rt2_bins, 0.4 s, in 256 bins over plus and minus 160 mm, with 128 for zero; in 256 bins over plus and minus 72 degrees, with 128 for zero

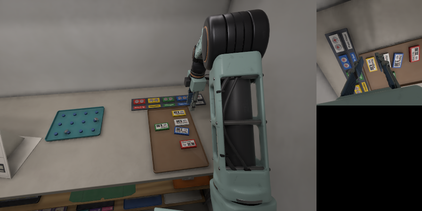R 590 30 82, 1 0 -100, -98 -22 -1, 45. Base. Camera 1 143 638, 71 7 -70, 10 -99 0

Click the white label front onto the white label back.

0 79 151 114 128 128 129 172 128 128 128
